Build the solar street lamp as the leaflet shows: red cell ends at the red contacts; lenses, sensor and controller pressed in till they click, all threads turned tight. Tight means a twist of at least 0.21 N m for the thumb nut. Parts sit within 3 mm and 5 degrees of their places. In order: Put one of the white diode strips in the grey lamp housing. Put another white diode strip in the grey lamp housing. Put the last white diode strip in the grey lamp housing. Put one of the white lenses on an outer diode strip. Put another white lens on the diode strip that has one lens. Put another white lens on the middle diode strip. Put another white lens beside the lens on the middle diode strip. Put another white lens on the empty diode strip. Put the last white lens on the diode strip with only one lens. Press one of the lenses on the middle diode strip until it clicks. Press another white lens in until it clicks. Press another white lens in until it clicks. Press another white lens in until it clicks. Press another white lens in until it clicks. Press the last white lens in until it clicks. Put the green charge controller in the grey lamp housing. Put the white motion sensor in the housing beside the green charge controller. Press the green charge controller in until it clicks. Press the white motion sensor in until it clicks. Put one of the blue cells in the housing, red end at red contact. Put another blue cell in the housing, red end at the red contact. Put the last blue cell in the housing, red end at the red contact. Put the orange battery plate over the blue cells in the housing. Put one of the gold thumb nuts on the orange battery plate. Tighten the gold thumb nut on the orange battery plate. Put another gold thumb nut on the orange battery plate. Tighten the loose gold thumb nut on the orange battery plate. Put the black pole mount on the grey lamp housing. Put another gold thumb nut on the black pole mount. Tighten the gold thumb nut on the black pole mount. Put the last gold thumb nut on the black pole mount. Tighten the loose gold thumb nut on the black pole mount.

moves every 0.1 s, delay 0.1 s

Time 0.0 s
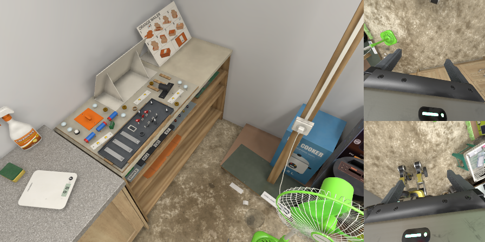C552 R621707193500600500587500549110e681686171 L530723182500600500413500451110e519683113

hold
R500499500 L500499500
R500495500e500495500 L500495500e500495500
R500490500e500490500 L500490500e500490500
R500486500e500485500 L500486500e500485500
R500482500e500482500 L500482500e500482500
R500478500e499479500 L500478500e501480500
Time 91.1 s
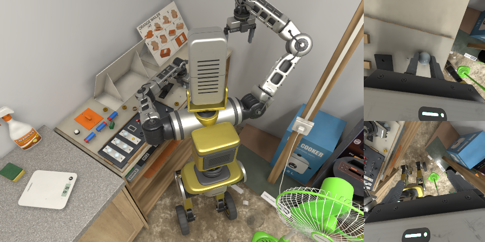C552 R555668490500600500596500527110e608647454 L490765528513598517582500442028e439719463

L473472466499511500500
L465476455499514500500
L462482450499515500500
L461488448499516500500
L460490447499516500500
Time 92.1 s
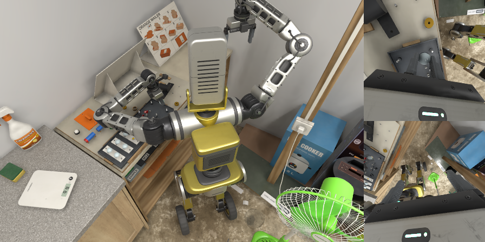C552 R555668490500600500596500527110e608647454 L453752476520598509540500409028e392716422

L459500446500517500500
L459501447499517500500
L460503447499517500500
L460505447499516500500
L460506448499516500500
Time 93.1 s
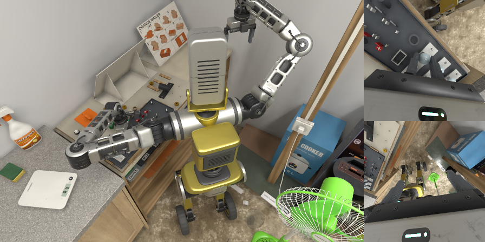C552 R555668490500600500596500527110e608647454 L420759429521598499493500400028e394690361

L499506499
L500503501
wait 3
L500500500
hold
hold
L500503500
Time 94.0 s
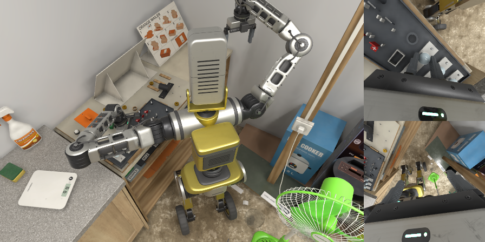C552 R555668490500600500596500527110e608647454 L420761429521598498493500400028e393690361

L500506499501500500500
L500509499
L500510500
hold
L500503500
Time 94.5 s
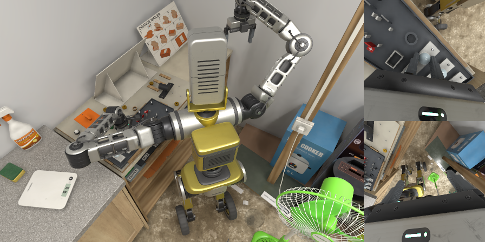C552 R555668489500600500596500527110e608647454 L420764429521598499493501400028e393690362

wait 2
L500502500500500500510
L500501500500500500508
hold
L500496500e500504498
L500489500e501503495
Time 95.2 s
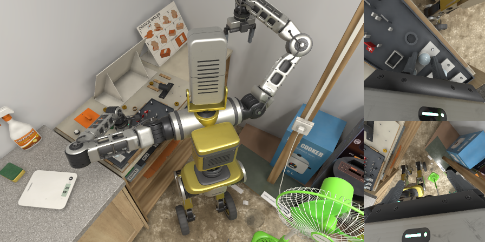C552 R555668490500600500596500527110e608647454 L420765429522598499493500400036e393691361

L500482500e503499497
L500478500
L500478500
L500487500
L500496500
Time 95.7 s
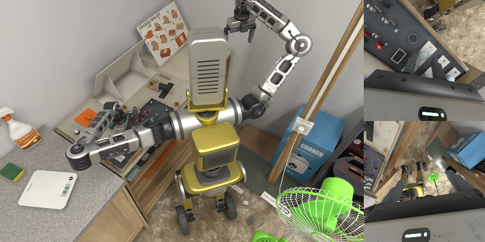C552 R555668489500600500596500527110e608647454 L420755429521598499493501400036e395690359

hold
hold
B500500501
B500500511
B500500528
R499500500 L499500499 B500500544
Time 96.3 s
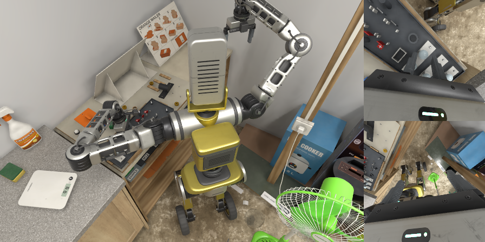C552 R553668490500600500596500529110e606647457 L419754427521598499495501400036e396690355

B500500551
L500500499 B500500546
B500500532
B500500514
L500500501
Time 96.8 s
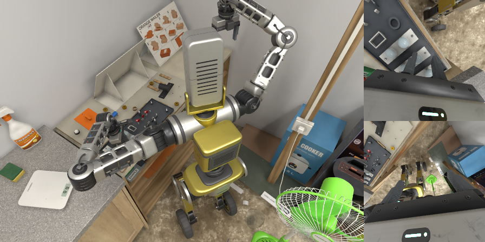C552 R538668495500600500590500543110e596647469 L416755411521598503510501401036e403690338

R501500500
hold
hold
L500499500500500501464
L497494502500500503500
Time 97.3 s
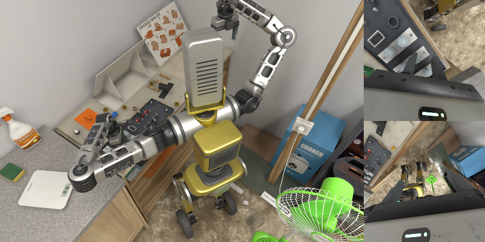C552 R539668495500600500590500543110e597647468 L416754411521598503510501401036e403690339

L494492505499500507500
L490505510499500513500
L487519513499500516500
L491522509500500511500
L497517503500500505500
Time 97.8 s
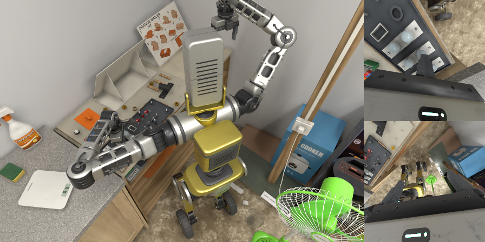C552 R539668495500600500590500543110e597647468 L411758416502600501510500401000e398694345

L500509500
L500503500
hold
hold
L500507500
L500511500
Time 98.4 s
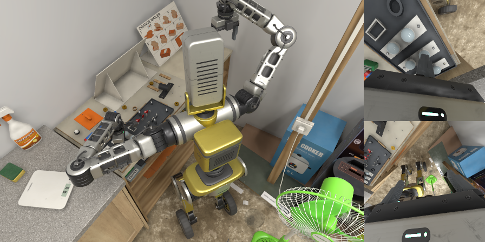C552 R539668495500600500590500543110e597647468 L411760416499600501510501401000e398694345

L500514500
L500517500
L500517500
hold
hold
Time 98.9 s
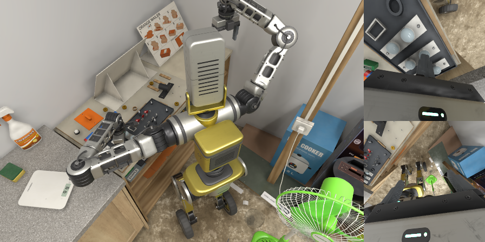C552 R540668495499600500590500543110e597647469 L411761416499600501510501401000e398694345

hold
L500508500
L499500498
L493492491
L486486481
L480492473
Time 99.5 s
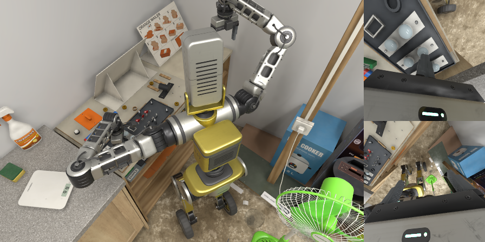C552 R539668495500600500590500543110e596648468 L407757410500600501510501401000e401690341

L478504470e525481473
L485512480
L494515493
L499515499
L500516500
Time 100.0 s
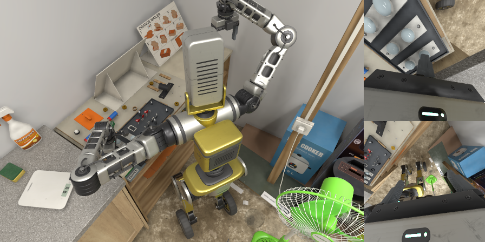C552 R539668495500600500590500543110e597647469 L402761403499600501510501401000e408685334

L500517500
hold
hold
hold
L500509500
L499501501
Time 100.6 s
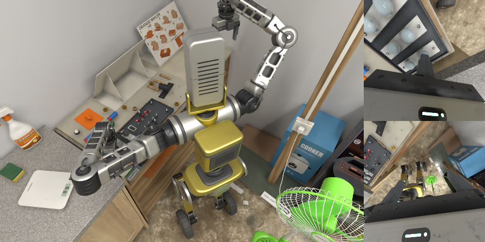C552 R539668495500600500590500543110e597647469 L402761403499600501510501401000e409685334

L492493506
L484487512
L478492517
L475504519
L483513513
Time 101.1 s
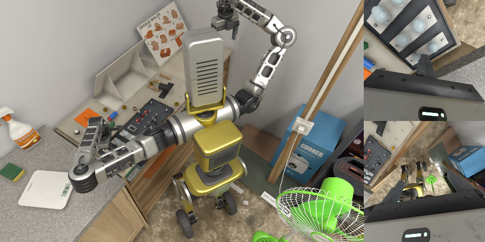C552 R539668495500600500590500543110e597647468 L393758409500600500510500401000e403689339

L494515505
L500514500
L500516500
L500517500
hold
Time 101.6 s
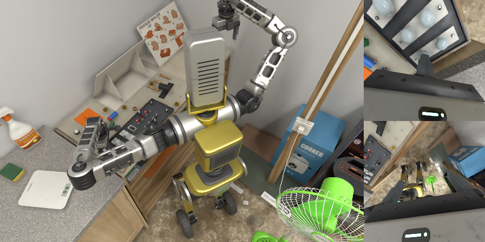C552 R540668495499600500590500543110e597647469 L391761410499600501510501401000e402690340

hold
L500508500
L501500501
L507492509
L515486519
L522492527
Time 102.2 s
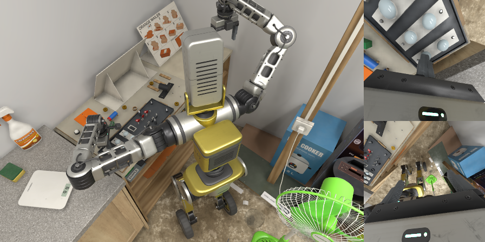C552 R539668495500600500590500543110e596647468 L395757416500600500510500401000e399692343

L523504530
L515512520
L506515507
L501515500
L500516499
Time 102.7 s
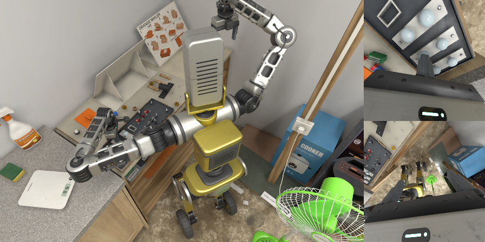C552 R539668495500600500590500543110e597647469 L400761423499600501510501401000e394698351

L500517499
hold
hold
L500508499
L501499501
L507491509
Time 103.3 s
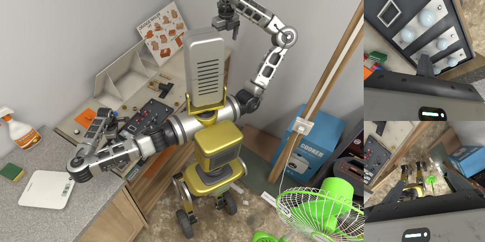C552 R539668495500600500590500543110e597648469 L400761423499600500510501401000e394699352

L514486519
L520492528
L521504530
L514512520
L505516507
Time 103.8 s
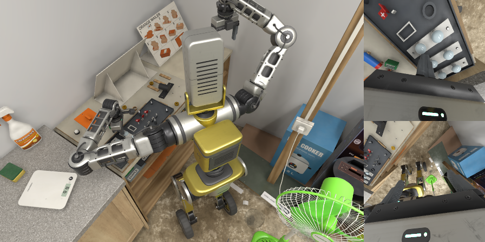C552 R539668495500600500590500543110e597647468 L408759436500600500510500401000e389709366

L501515501
L500516500
L500517500
hold
hold
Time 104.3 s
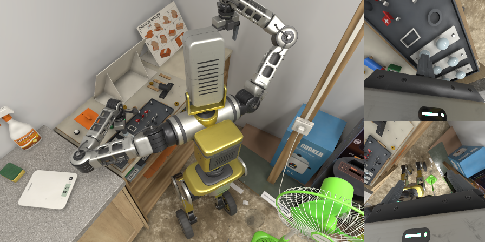C552 R539668494500600500590500543110e597647469 L409761436499600501510501401000e389709366

hold
L500508499
L501500499
L508492494
L517486488
L523492482
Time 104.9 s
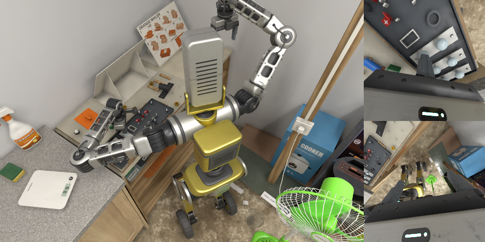C552 R539668495500600500590500543110e596647469 L412758434500600500510500401000e389709366

L525504481
L517513488
L506515496
L500515499
L499517500
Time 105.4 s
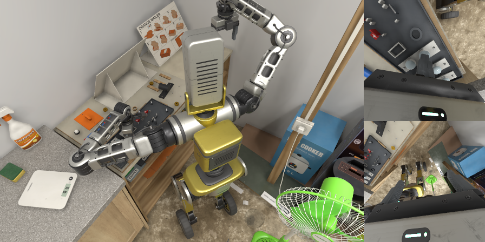C552 R539668495500600500590500543110e597647469 L419760429499600501510501401000e390707363

L499517500
hold
hold
hold
L499510500
L499504500
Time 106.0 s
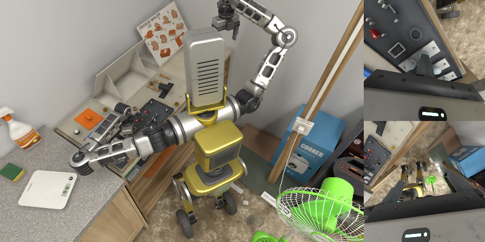C552 R539668495500600500590500543110e597647469 L420761429499600501510501401000e390707363

L499498500
L499492500
L500492500
hold
hold
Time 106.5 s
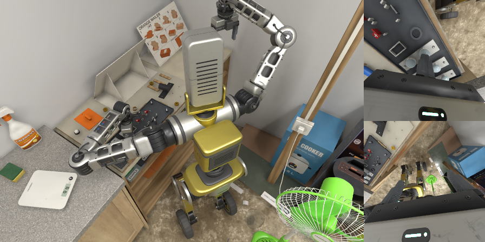C552 R539668495500600500590500543110e596647468 L419758429500600500510500401000e390707363

hold
L496492503500496500531
L491486507500490500500
L480486517500477500500
L470490525500464500500e497504517
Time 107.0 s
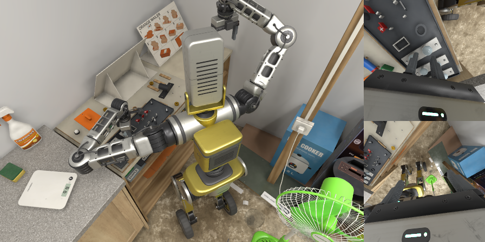C552 R539668495500600500590500543110e597647469 L415754432500600501528501404031e389708365

L464494530500457499500
L462497531500456500500
L462500531500455500500
L462503531500455500500
L464507529500458501500
